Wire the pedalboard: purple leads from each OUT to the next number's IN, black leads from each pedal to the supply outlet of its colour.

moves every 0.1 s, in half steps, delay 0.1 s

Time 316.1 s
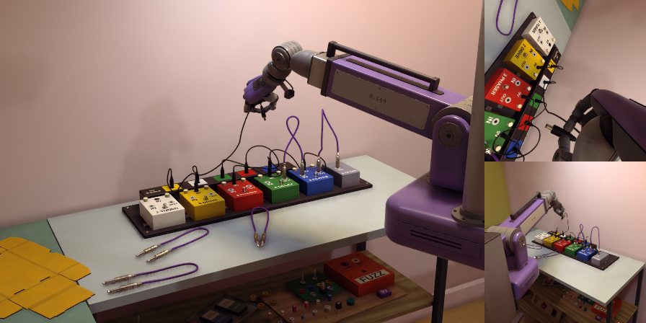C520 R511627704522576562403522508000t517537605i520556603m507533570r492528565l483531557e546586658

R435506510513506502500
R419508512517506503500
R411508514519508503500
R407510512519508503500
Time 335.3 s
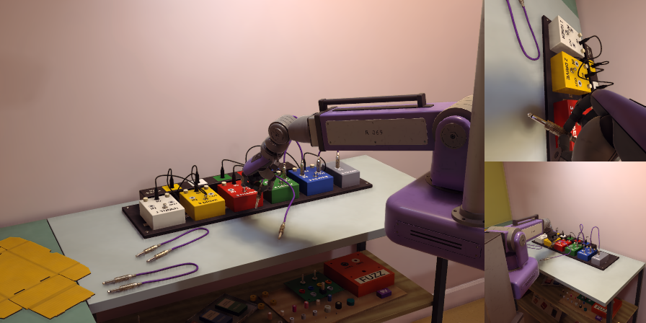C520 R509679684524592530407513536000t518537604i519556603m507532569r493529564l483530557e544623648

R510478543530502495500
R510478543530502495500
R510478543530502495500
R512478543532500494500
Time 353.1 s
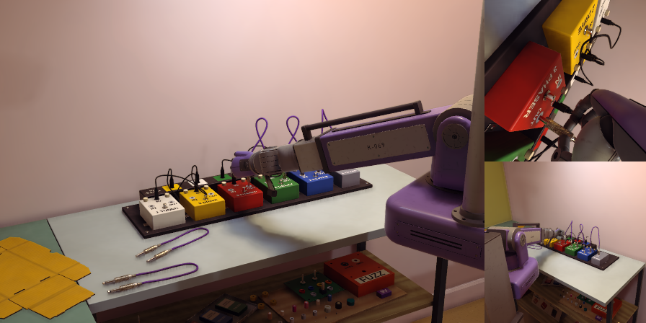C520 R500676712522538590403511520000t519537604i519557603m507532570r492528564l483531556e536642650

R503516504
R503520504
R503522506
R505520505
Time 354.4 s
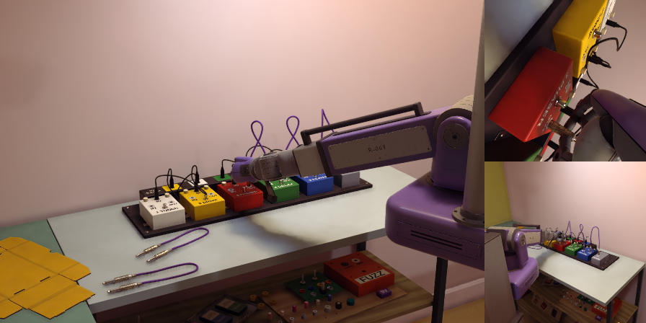C520 R501680712522539589402511519000t518537603i519558604m507532570r492528564l483531556e536645650

R503498508t499499500r500500499l501500500
Rt499498500i500500501l501500500
Rt499494500i499504501m500500501r500500501l501500501
R502494502t499490502i499509502m500500503r500500505l500500506
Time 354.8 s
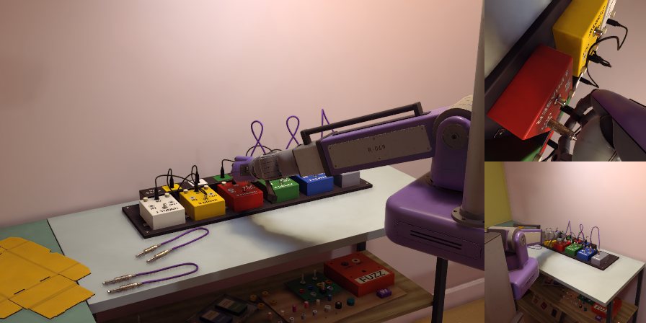C520 R501680712522538590403511519000t518535603i519560604m507532570r492528564l482531556e536645650

R499484484i499510501m500502511r500502509l500500505
R491474463t500497500i499505500m500501508r500501507l500501509
R483468448494502503500m500503509l500501505
R474466444487506506500i500498500m499503508r499502506l500502507
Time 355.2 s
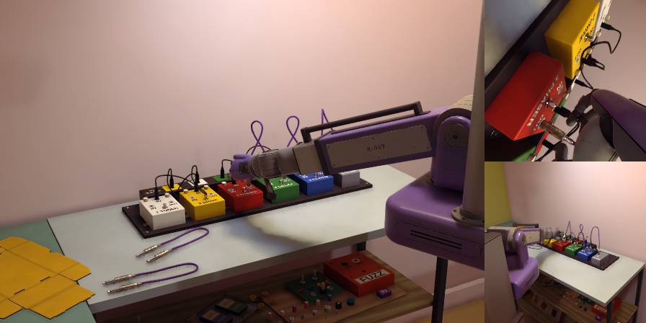C520 R499676706523539589403511520010t517527604i517569605m507534579r492529572l482531564e535641645

R462470444478508512500t500501500r499501503l500501502
R452478446470512515500i500499500r499501503l500501502
R448482448467514518500m500501502r500501502l500500502
R448482448467514518500
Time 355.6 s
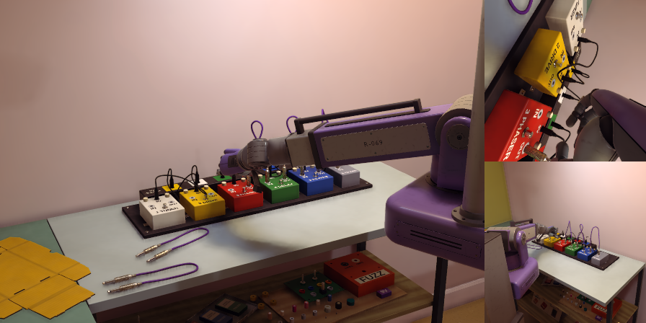C520 R490671695524557578404506526009t517528604i518568605m506536586r491531577l482532567e527632639

R448482448467512518500
R448484448465512518500m500500501l500500502
R448488448465514518500
R450492450465514518500
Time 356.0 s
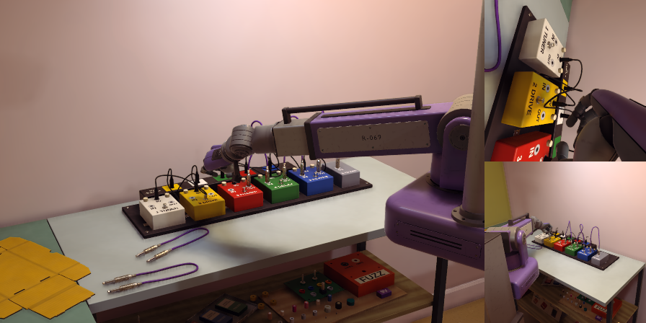C520 R479669683523577560406501534009t517528604i518568605m506536587r491532578l482532570e518624637

R450496450465514518500
R450500450465514518500
R453506451467514518500
R453512451467512520500
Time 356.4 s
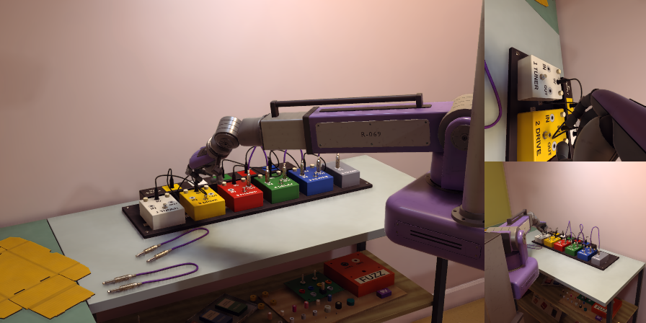C520 R470670674518590541409499542009t517528604i518568605m506536587r491532578l482532570e512621636

R453516451465512520500
R453520453465514518500
R455526455465514518500
R458528457465514518500
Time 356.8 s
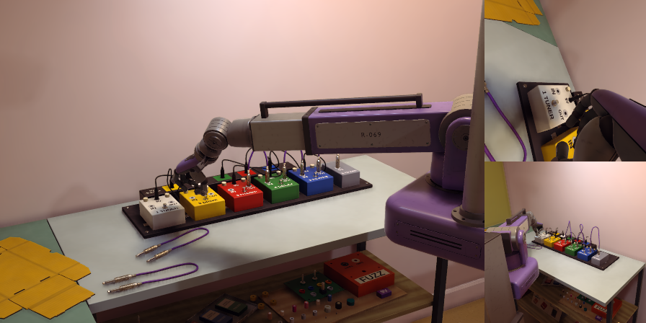C520 R459674663509598517414499551009t517528604i518568605m506536587r491532578l482532570e505621635

R460530456465514520500
R457532455465514520500
R460534456467512518500
R460536458467512518500
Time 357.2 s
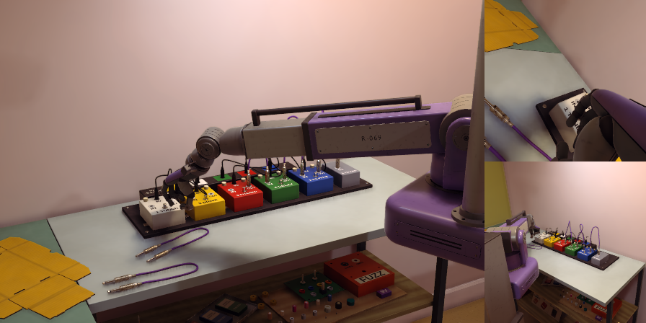C520 R449682652495599490420502560009t517528604i518568605m506536587r491532578l482532570e499628635

R460540458467514518500
R462542460467514518500
R467542465472510515500
R477534474478508512500
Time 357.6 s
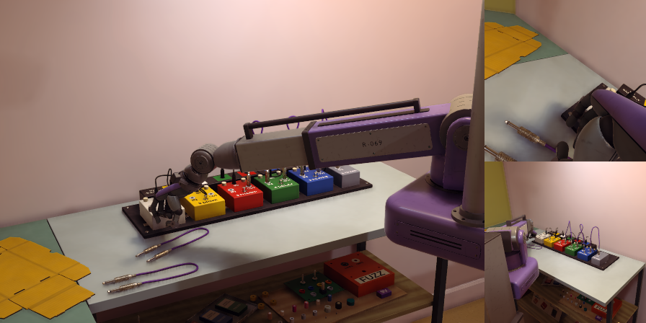C520 R440690643482594470425507566009t517528604i518568605m506536587r491532578l482532570e496637634

R487520486
R497504494497502505500
R502498500
hold
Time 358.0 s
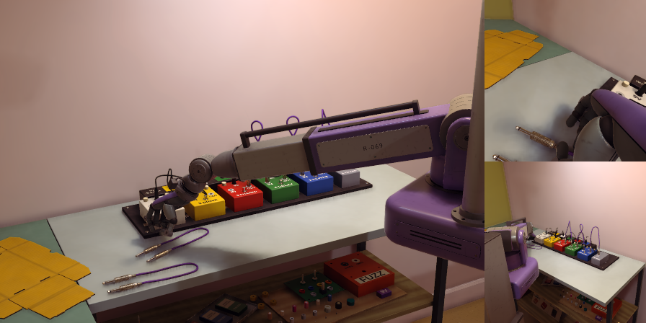C520 R438693640478591466426508567009t517528604i518568605m506536587r491532578l482532570e495640634

hold
R494512489498500500500
R486526480
R484534480
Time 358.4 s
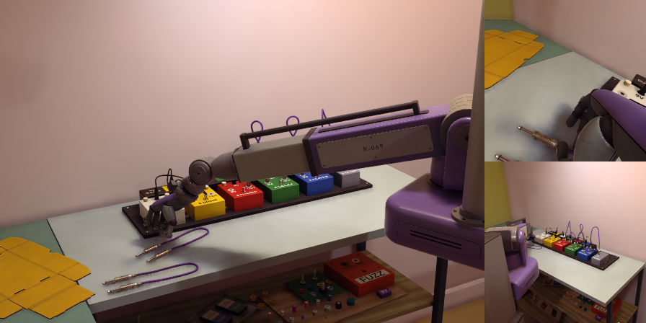C520 R437695639478591465426508567009t517528604i518568605m506536587r491532578l482532570e495641633

R492532489
R497530494
R499524496
R502514498
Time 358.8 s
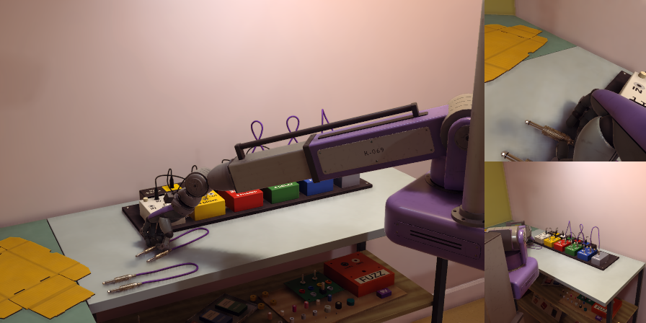C520 R435702637478591465426508567009t517528604i518568605m506536587r491532578l482532570e492647631

hold
hold
Rt500503500i500498501
Rt500505500i500497501
Ri500497501
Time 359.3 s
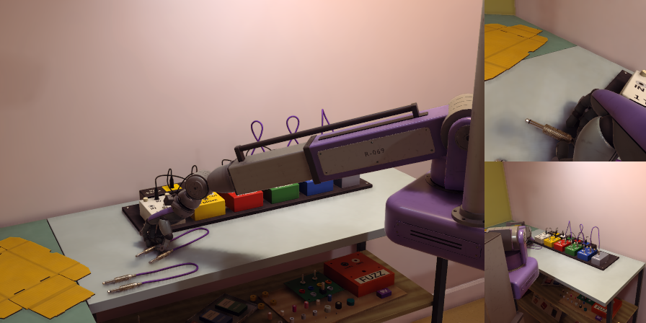C520 R435703637478591465426507567007t517529604i518566604m506536587r491532578l482532570e492649631

Ri500497501
R502502500t500502500i500497501
Rt500502500i500497501
Rt500502500i500497501
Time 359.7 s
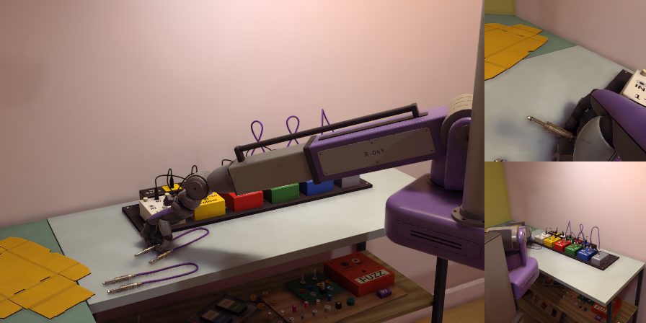C520 R435703637478591465426508567000t517534604i519560603m506536587r491532578l482532570e492649631

Rt500503500i500496500
Rt500501500i500500501
Rt500502498i500499499m500500498r500499498l501500500
Rt501503498i501498499m500498496r500499496l501499497
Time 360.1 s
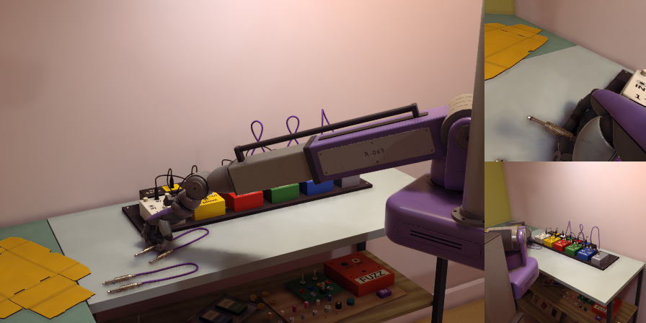C520 R435703637478591465426508567000t517535604i519559603m506536587r491532578l482532570e492649631

Rm500498496l502499496
Rt500503499i500496499m500498496r500499496
Ri500496499m500498496r500499496l502499496
Rm500498496r500499496l501499496
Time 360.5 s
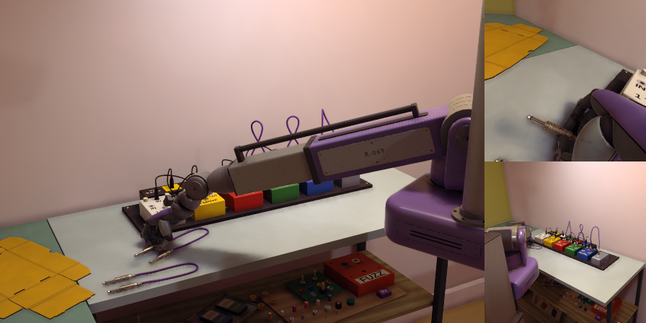C520 R435703637478591465426508567000t518536604i519558603m506534582r492530574l483531565e492649631

Rm500499496r500499496
Rm500499496r500499496l501500498
Rt500504497i501495497m500499496r500499496l500501499
R502494502t501510494i502490494m500500497
R502488502t502516490i504485490m500500497r500500496l500501499
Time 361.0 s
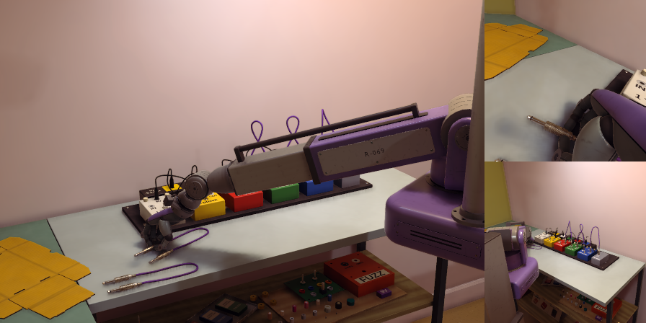C520 R435703637478591465426508567000t518536604i519558603m507532577r492529570l484530561e492649631

R504480501t502514492i503486491m500500497r500500496l500500498
R504476501t501510494i502490494m500500496r500500496l501500497
R504468501t501508495i501494497r500500496
R509462505502498500500m500500497r500500496
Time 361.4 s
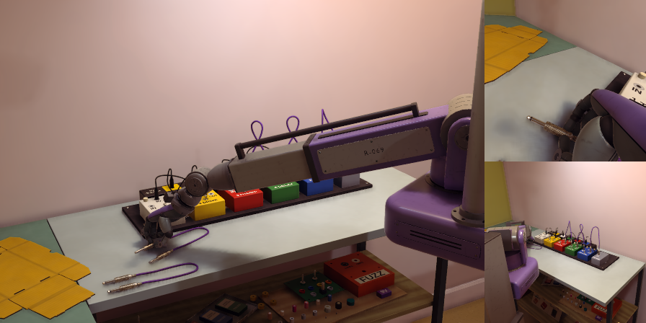C520 R435699637478591465426508567000t517536604i520556602m507532572r492529566l483531558e493645631

R532464507509496496500
R554470509517494495500
R569478510523492494500
R575482511525492493500
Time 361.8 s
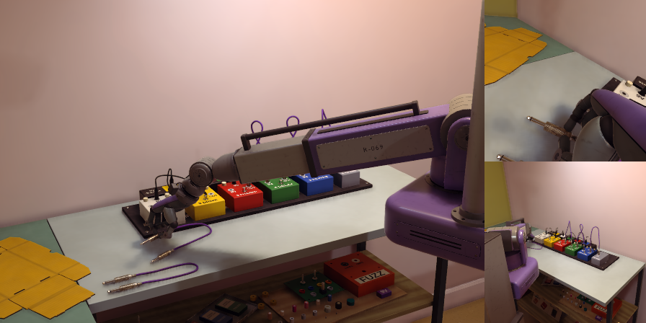C520 R441694638481593470425506566000t517537605i519557603m507532570r492529565l483531557e497640630

R577484513525492492500t501510493i502491495
R579484512527490491500t501512492i502490494
R579486512527490491500t502513491i502489493
R579486512527490491500t502515490i501487492
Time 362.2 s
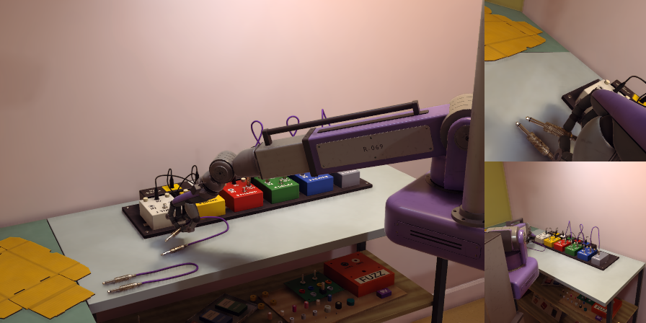C520 R458690641487599488420497560000t517537604i521557603m507532570r492529565l483531557e514636626

R577486513527492491500t503517488i501486491
R574486515527492489500
R568486518527490489500t504518487
R559488522525490490500
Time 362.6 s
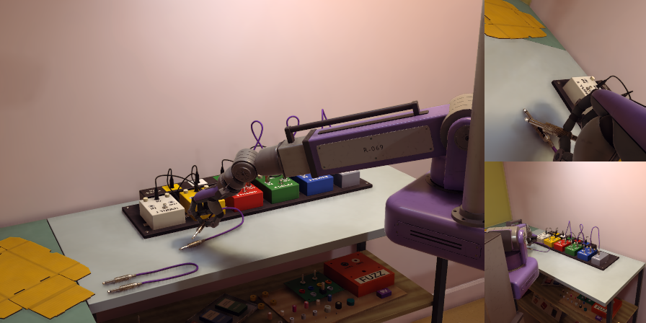C520 R471688644493600504417492555000t517537605i520556602m507532570r492529565l483531557e523634623

R546488528525490490500t503516488i502488492
R535488534527492489500t502511492i501492496m500500499l500500499
R525488538527492489500t502508494i501495498
R522490543525492490500
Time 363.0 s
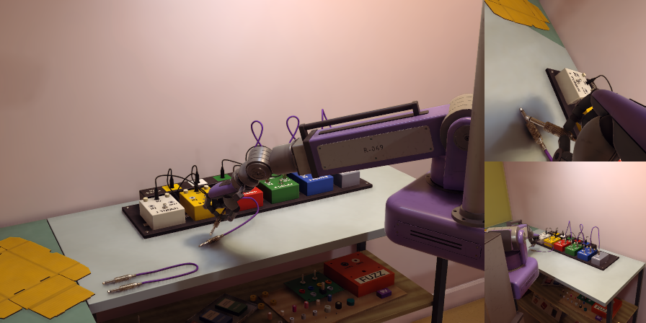C520 R481686650499598521413489548000t517537605i520556603m507532570r492529564l483531556e531633622

R521490547525492490500i501494497l501500501
R524490553526492487500
R526488556526492487500t501509494i501492495
R527484560527492489500t500508495i501493496
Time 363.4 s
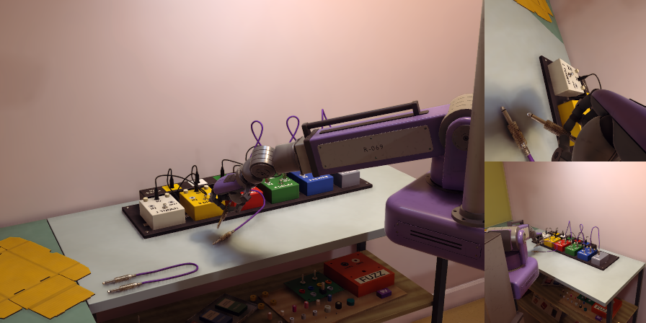C520 R486684662505591540409488539000t519537604i519558604m507532569r492529564l483531556e533633626

R525480563527492489500m500500501
R521476563527492489500t501510494i502491495
R517472560527492491500t501512492i502490493
R511470553527492491500t501513491i502488492
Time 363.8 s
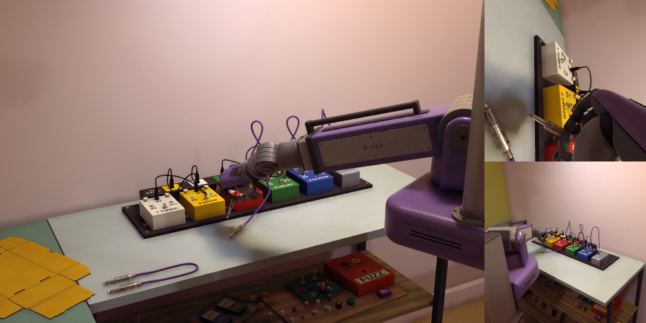C520 R491680675509582556406489532000t518537604i519557604m507532570r492529564l483531556e536632631

R506470544527492491500t502515490i503487491
R502470534527490491500t502514491i502488493
R501468530527490493500t501509494i500493497m500500499
R502468532527490493500t501508494i501495497
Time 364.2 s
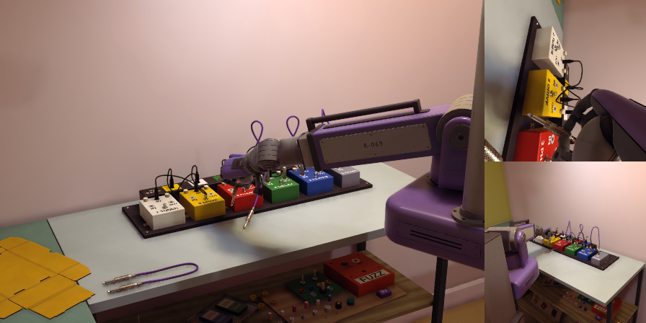C520 R491673684510570571403489524000t518537604i519556603m507532570r492529564l483531556e536632634

R502468534527492491500
R502470534527492491500t500508494i501494496
R502470536527490491500
R501476538527490489500
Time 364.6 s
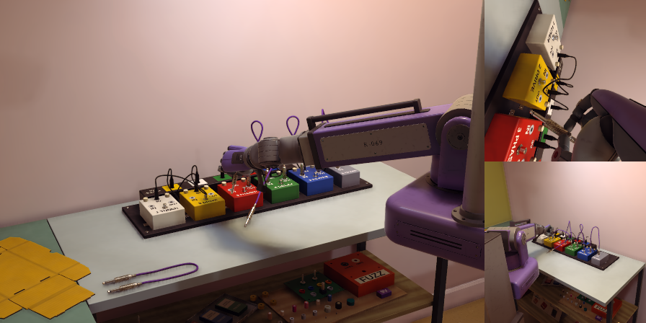C520 R491667691508555583402491516000t519537604i519558603m507532569r492529564l483531556e537632636

R494490546524492488500
R484506549522492488500
R480514546521494490500
R482516538517496491500
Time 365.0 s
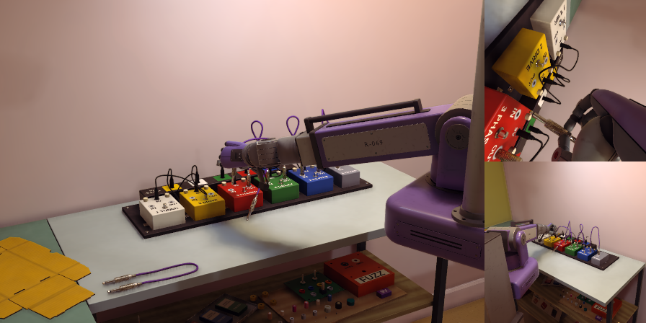C520 R489665700507540591400498509000t519537604i519558603m507532569r492529564l483531556e534636642

R490510522
hold
R502498500500498500500
hold
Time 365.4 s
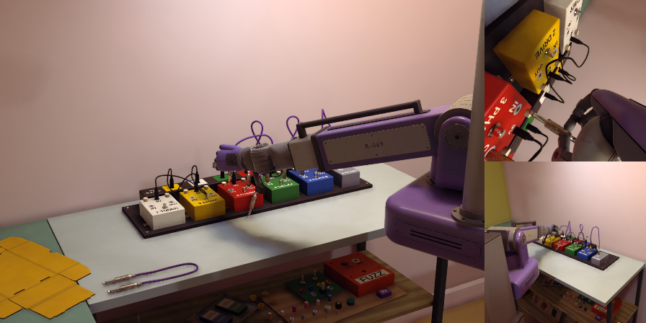C520 R487667704507535594400500507000t519537604i519558603m507532569r492529564l483531556e532638644

hold
R500502502499498496500
R501508504496496491500
R501512504496496489500
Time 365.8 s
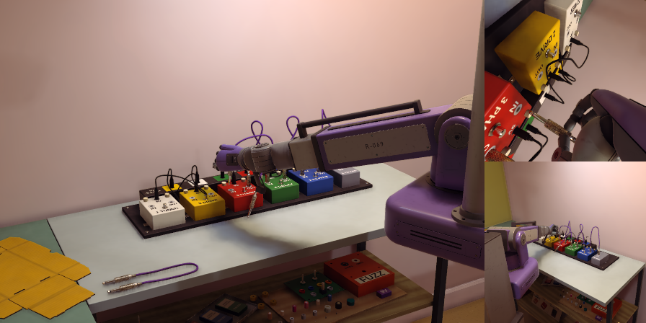C520 R487667704506535594400502506000t519537604i519558603m507532569r492529564l483531556e532638645

R501512504496496489500
R500516502
R502520500
R501522496
